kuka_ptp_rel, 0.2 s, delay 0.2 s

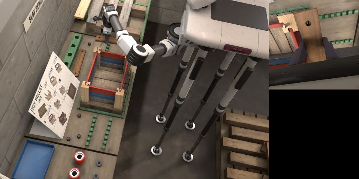R joints -59 110 82 118 69 87 -65, 651 -23 262, 0 0 -100, 8 -100 0, 43. Torso joints 684. Base. Camera 413 1268 1583, 0 -59 -81, -98 -17 12

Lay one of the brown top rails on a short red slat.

PTP_REL {A1 -0.13, A2 0.00, A3 -0.08, A4 0.09, A5 0.01, A6 -0.01, A7 0.13}
GRIP(33.4)
